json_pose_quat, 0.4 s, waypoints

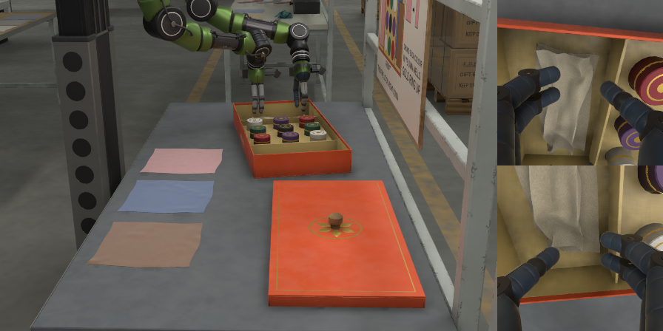R 418 140 881, 1 -2 -100, 24 -97 2, 40, tips 0 -29 145, 12 28 147, -12 28 147. L 570 177 882, 1 -2 -100, 23 -97 2, 39, tips 0 29 146, 12 -28 147, -12 -27 147. Base. Camera 672 -2089 1480, -12 93 -34, 99 12 -2
{"right": {"position": [0.418, 0.140, 0.881], "rotation": [0.009, 0.993, 0.119, 0.002], "gripper": 0.040, "thumb": [0.000, -0.029, 0.145], "index": [0.012, 0.028, 0.147], "middle": [-0.012, 0.028, 0.147]}, "left": {"position": [0.570, 0.177, 0.882], "rotation": [0.010, 0.993, 0.118, 0.004], "gripper": 0.039, "thumb": [0.000, 0.029, 0.146], "index": [0.012, -0.028, 0.147], "middle": [-0.012, -0.027, 0.147]}, "base": [0.000, 0.000, 0.000]}

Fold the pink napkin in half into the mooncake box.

{"right": {"position": [0.418, 0.137, 0.892], "rotation": [0.007, 0.993, 0.119, 0.002], "gripper": 0.041, "middle": [-0.012, 0.029, 0.147]}, "left": {"position": [0.571, 0.175, 0.892], "rotation": [0.004, 0.993, 0.118, 0.003], "gripper": 0.041, "thumb": [0.000, 0.030, 0.146], "middle": [-0.012, -0.029, 0.147]}, "base": [0.000, -0.001, 0.000]}
